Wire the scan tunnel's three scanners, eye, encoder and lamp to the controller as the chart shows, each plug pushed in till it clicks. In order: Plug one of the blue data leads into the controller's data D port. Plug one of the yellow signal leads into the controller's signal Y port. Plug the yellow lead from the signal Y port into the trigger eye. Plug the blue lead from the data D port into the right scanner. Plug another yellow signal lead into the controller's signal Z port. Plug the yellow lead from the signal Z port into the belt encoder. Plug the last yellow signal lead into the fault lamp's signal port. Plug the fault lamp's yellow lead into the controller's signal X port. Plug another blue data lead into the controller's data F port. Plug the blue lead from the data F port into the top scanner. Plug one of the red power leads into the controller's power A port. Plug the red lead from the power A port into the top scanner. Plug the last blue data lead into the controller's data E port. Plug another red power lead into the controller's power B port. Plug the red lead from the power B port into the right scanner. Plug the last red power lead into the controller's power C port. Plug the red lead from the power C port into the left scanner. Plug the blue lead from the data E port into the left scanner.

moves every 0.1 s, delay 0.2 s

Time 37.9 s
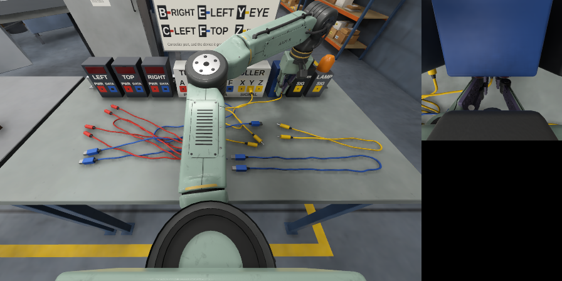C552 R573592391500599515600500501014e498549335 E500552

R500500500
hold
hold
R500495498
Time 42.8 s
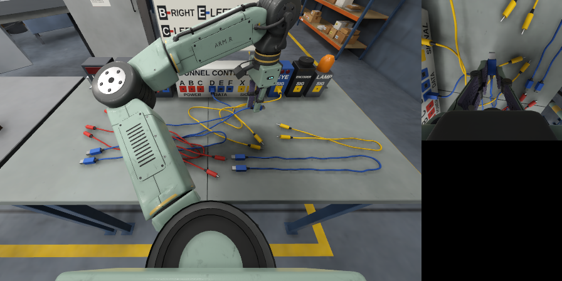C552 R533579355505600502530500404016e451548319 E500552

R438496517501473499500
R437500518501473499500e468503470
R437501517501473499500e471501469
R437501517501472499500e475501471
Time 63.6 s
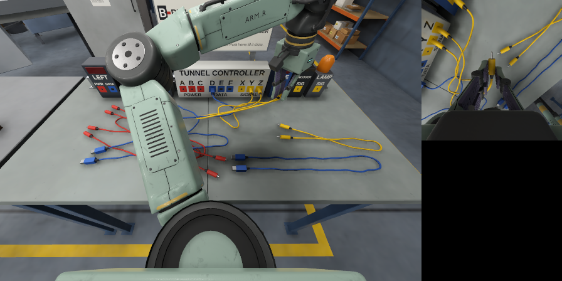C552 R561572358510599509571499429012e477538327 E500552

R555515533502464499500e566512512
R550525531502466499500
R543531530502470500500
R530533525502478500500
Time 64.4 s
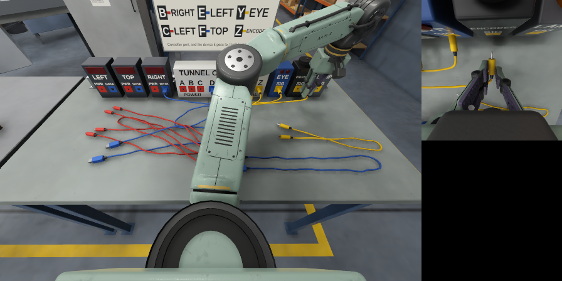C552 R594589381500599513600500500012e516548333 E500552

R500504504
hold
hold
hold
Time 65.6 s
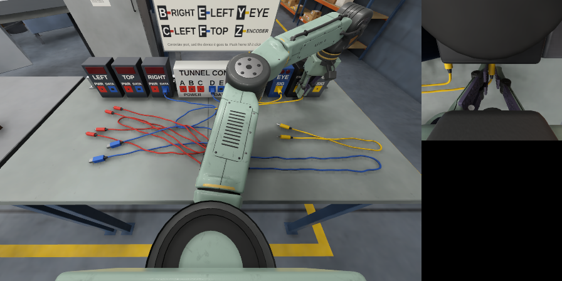C552 R594593389499599513600501500012e521549333 E500552

R501500513506500499500
hold
R501500506502499499500
R501500502500499499500
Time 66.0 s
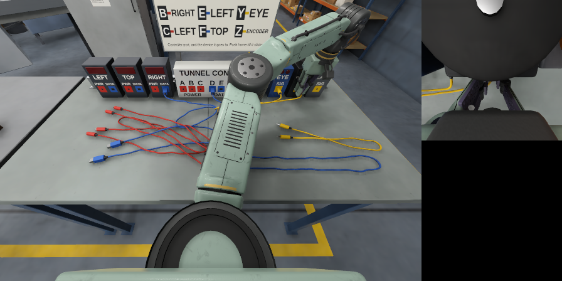C552 R594593392499599516600501500012e521550333 E500552

R501500500499500499500
R500500499499500499500
R500500499499500500500
hold
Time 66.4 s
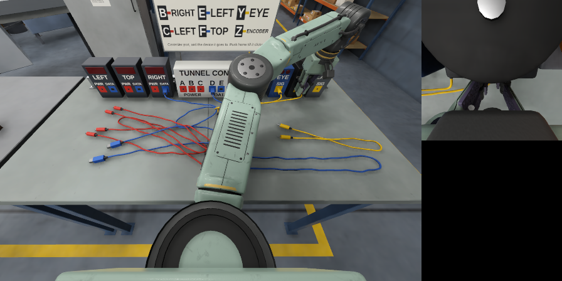C552 R594593391500599515600500501012e521550332 E500552

hold
R501500499499500500515
hold
hold
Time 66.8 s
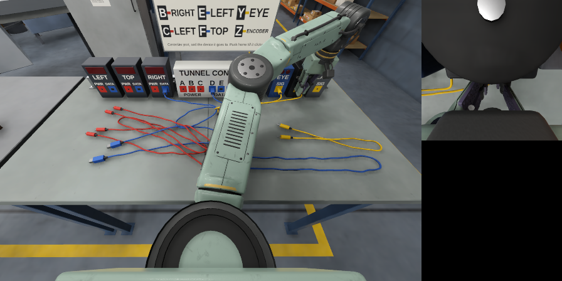C552 R594593391500599514600500500014e522550332 E500552

hold
R499499499
R499490496
R500479492
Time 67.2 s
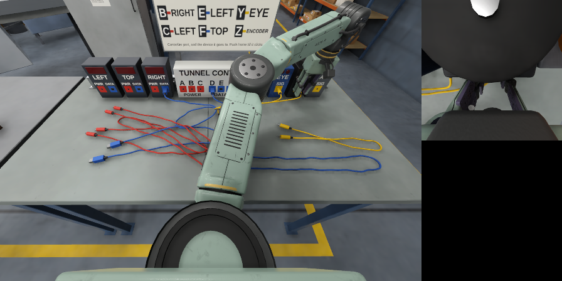C552 R595593391500599514600500500028e522550332 E500552

R500473485
R500474480
R499482481e489486496
R500491484
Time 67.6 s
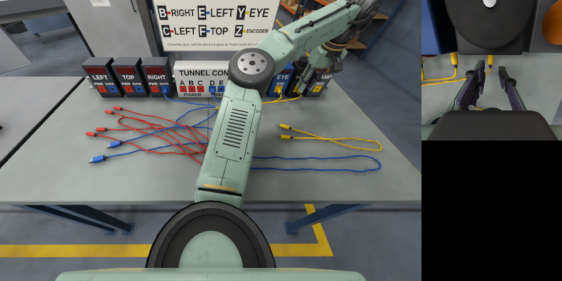C552 R595583385500599514600500500028e520545331 E500552

R500497491500499500500
hold
hold
hold
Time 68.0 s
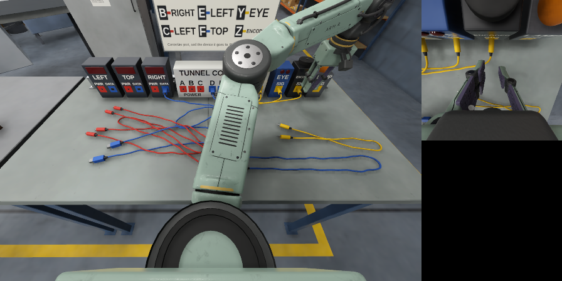C552 R595581381500599514600500501028e518543330 E500552

B500498500
B499495500
B499490500
B499484500
B498479500
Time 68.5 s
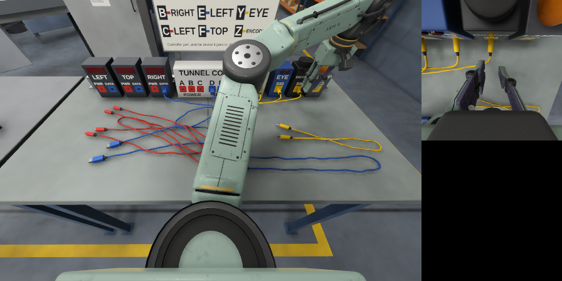C552 R595581381500599514600500501028e519543330 E500552

B498474500
B497469500
B497466500
B497462500
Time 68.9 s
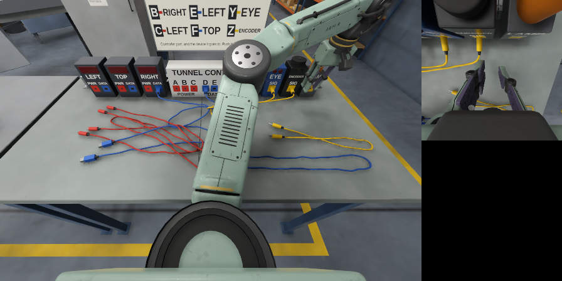C552 R595581381500599514600500501028e520543330 E500552

B497459500
B496457500
B496455500
B496455500
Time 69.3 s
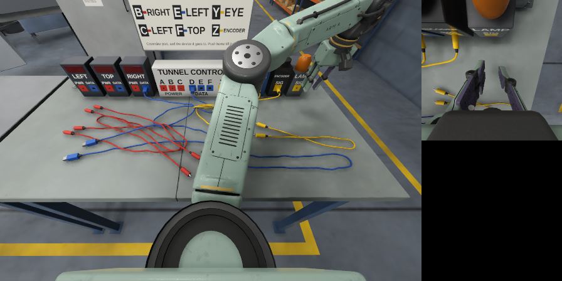C552 R595581381500599514600500501028e520543330 E500552

B496456501
B496456501
B496457500
B497459500
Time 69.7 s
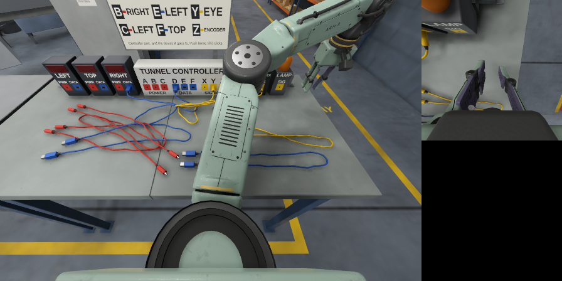C552 R595581381500599514600500501028e520543330 E500552

B497462500
B497466500
B497469500
B498474500
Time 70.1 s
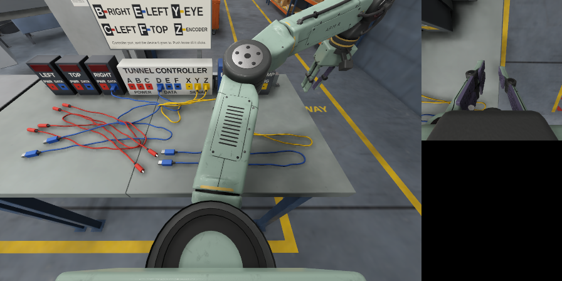C552 R595581381500599514600500501028e520543330 E500552

B498478500
B499483500
B499488500
hold
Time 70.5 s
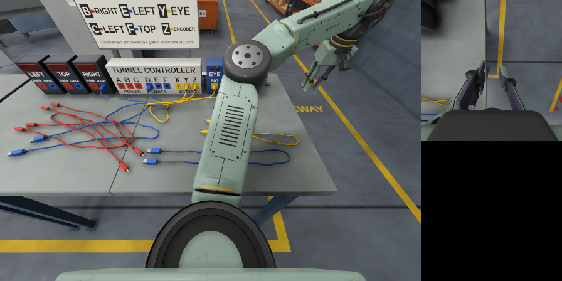C552 R595581381500599514600500501028e519543330 E500552

hold
hold
hold
hold
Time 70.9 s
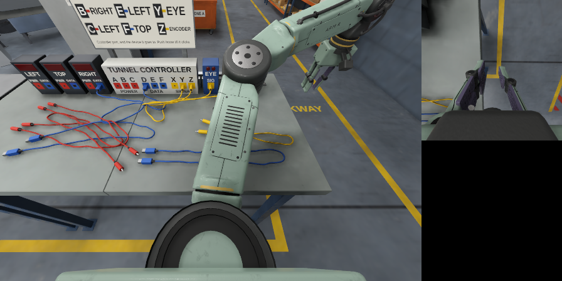C552 R595581381500599514600500501028e518543330 E500552

R491489497500497500500
R481476493500492500500
R468462489500485500500
R460458485500480500500e469474492
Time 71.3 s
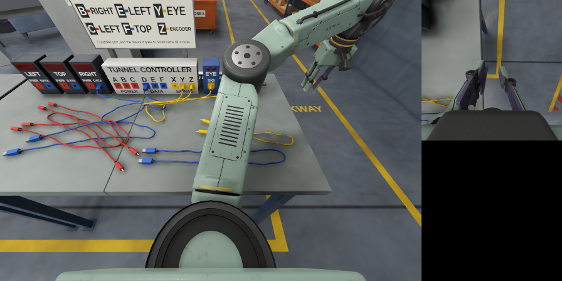C552 R592578380499599514600500504028e515540330 E500552

R450464481500477500500e457474490
R443474478499475500500e449478489
R437485477499474500500e443487490
R435491477499474501500e442497492
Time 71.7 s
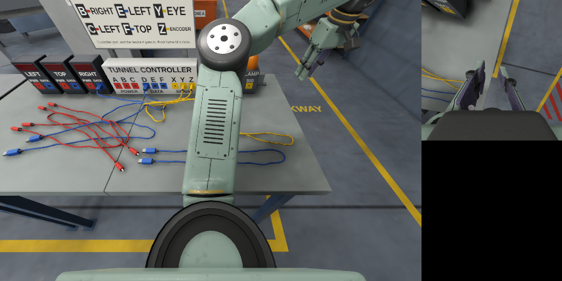C552 R575563373496599514595499532028e498530326 E500552

R434497476499474501500e442501489
R434499476499474500500e442498482
R435500476498474500500e444495475
R435500476498474501500
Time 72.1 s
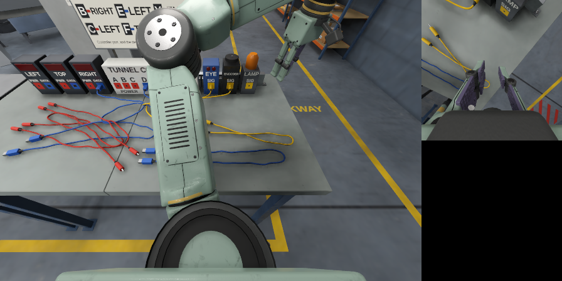C552 R549560364491599512577499564028e473529321 E500552

R435504477498474501500
R435510477499473501500
R438519478499474500500e451506463
R443528479499475500500e455509463
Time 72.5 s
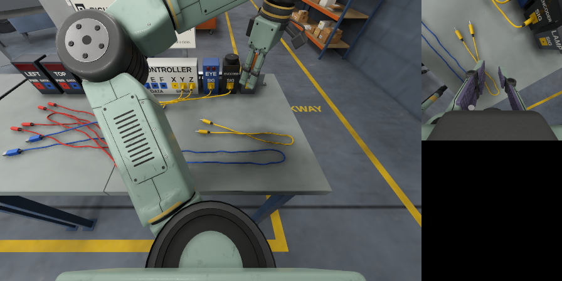C552 R522561354488599508549499587028e451529308 E500552

R452541482499475500500e461514468
R463549487499476500500e469517476
R474548491499482500500e477517483
R481541493499488500500e483515488
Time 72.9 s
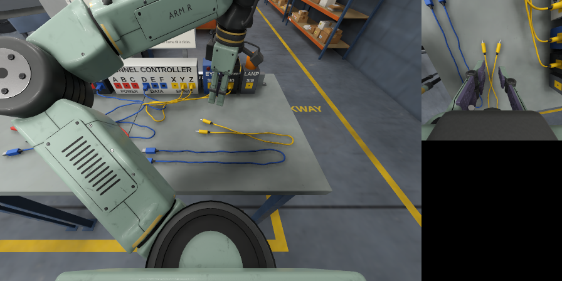C552 R501574346486599503516499599028e435534295 E500552

R487529495
R492519497
R496509499500500500500
hold
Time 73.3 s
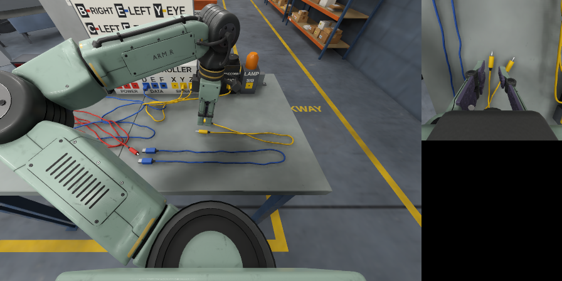C552 R494589343486599500501500600028e429540291 E500552

hold
hold
R504511499500505500500
R508521499500509500500
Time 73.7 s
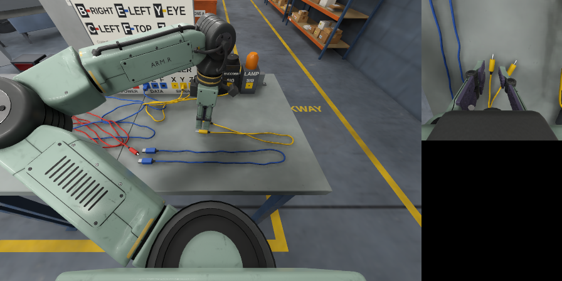C552 R493591343486599500501500600028e429540291 E500552

R507525499500508500500
R504521500500504500500
R502515500
R501509500
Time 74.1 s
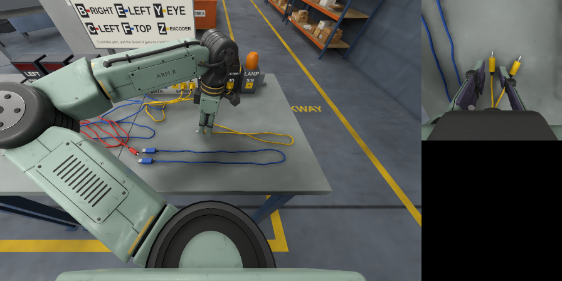C552 R496599343486599502510500599028e428545293 E500552

R500504500
hold
hold
hold
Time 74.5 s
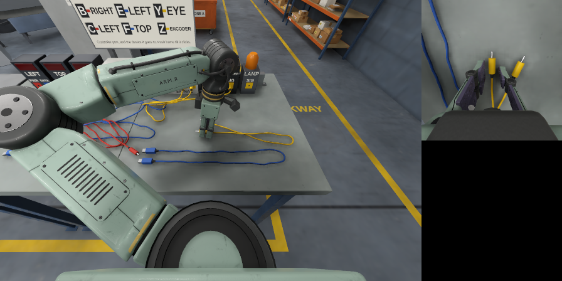C552 R496602343486599502511500599028e428546294 E500552

R500500500500500500472
hold
hold
hold
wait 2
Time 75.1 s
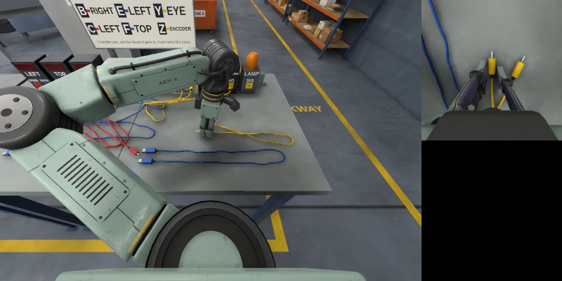C552 R496602343486599502511500599013e428546294 E500552

hold
hold
R500493500
R500480500
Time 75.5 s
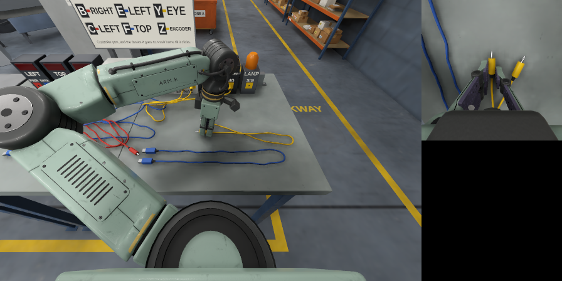C552 R496602343486599502511500599012e428546294 E500552

R501464500500503500500e505483496
R501450500500509500500e507479495
R509448507500518500500
R523455520500527501500
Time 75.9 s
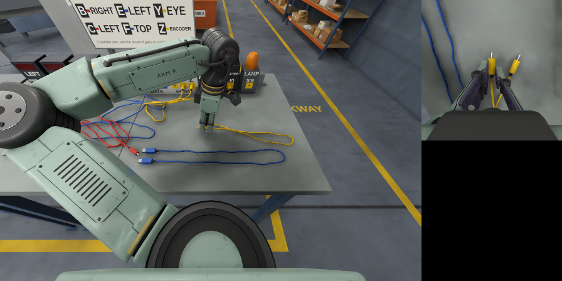C552 R496592343486599502514500599012e429540292 E500552

R537468532500534501500
R545484539500537501500
R547496541500538500500e538506542
R549502543501538500500
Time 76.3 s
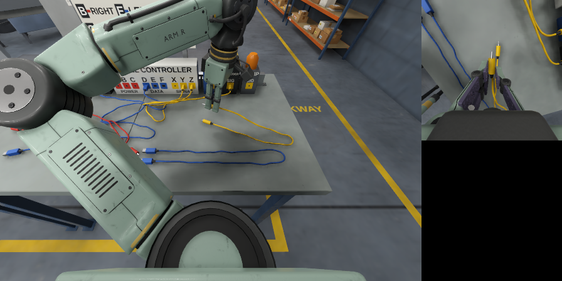C552 R506575352488599507551500586012e441538305 E500552

R549506544501539500500
R548510542501538500500
R546517541501537499500e538517530
R543524540501535499500e534518525
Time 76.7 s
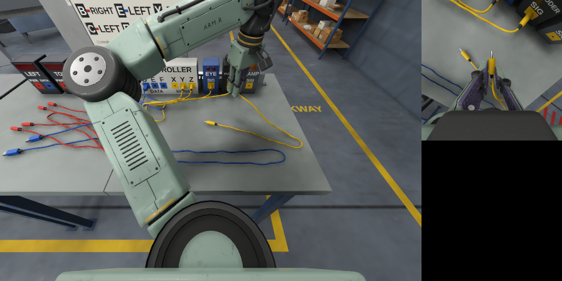C552 R525575369492599511588501548012e457543321 E500552

R533529535501528499500e526519519
R521531527501519500500
R510528519502510500500
R503521512
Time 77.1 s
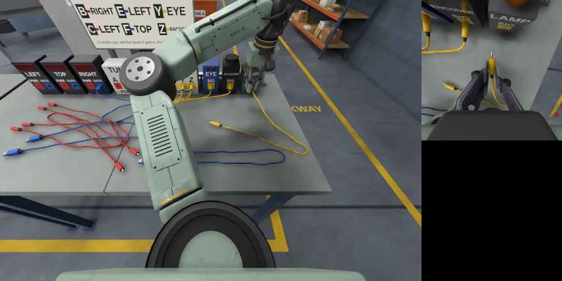C552 R541585384499599513600500507012e469550329 E500552

R501512507
R500506504
R500502503
hold
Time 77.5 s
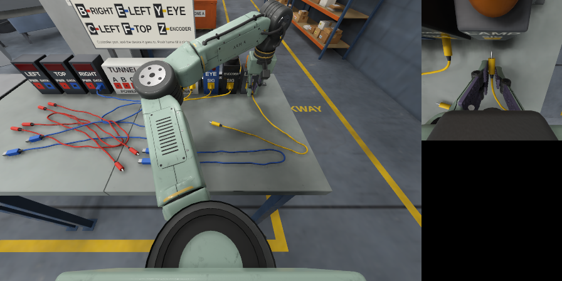C552 R542592388500599514600500501012e470553331 E500552

hold
hold
R500501505
R501501510
R501501512
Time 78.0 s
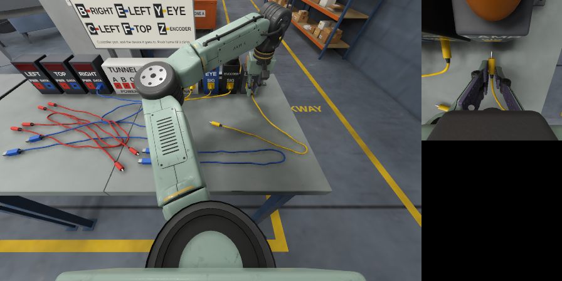C552 R542592389499599515600500501012e470554331 E500552

R500500511
R500500511
R500500513
R500500514503500500500
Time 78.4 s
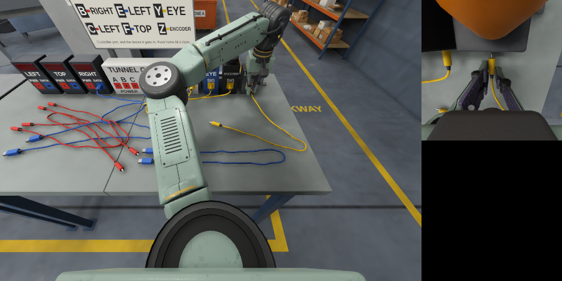C552 R542593394499599514600500501012e473554332 E500552

R500500514506501500500
R500500513e498497498
R500500509505500499500
R500500506502499499500
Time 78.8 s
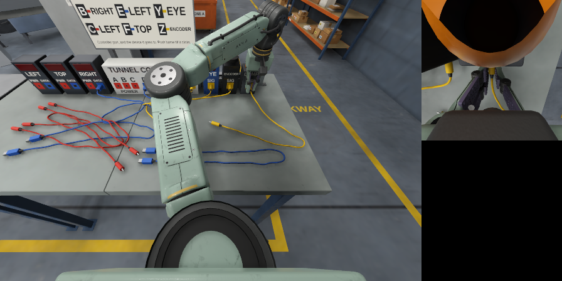C552 R542593397499599516600501500012e475554333 E500552

R500500503500499499500
R500500501499500500500
R500500499499500500500
hold
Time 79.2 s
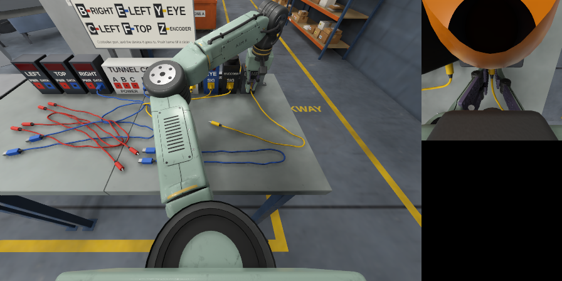C552 R542592397499599516600500501012e474553332 E500552

hold
R500501499499500500500
hold
R500501499499500500515
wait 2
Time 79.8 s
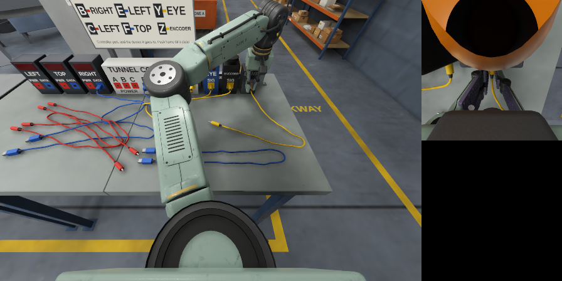C552 R542592397499599515600500501012e475554332 E500552

hold
hold
hold
R500492497
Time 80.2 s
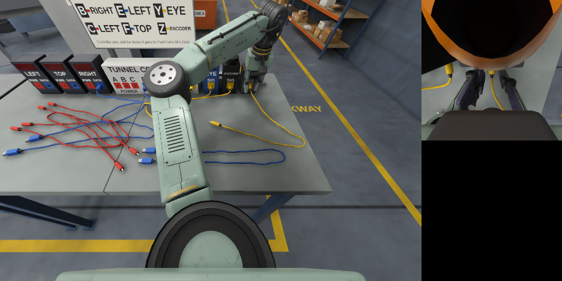C552 R542592397499599514600500501028e475554332 E500552

R500479492
R494464484500495500500e494480492
R484454476500488500500e487473487
R472456467500477500500e476473481
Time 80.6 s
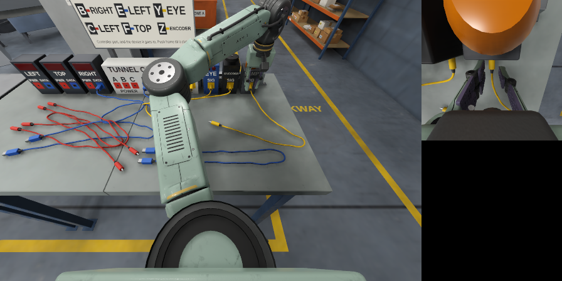C552 R542585393499599514600500503028e474550331 E500552

R462468459499467500500e465478476
R454483454499460500500e457483472
R451497453499458500500e454489469
R453512454499457500500e454496468
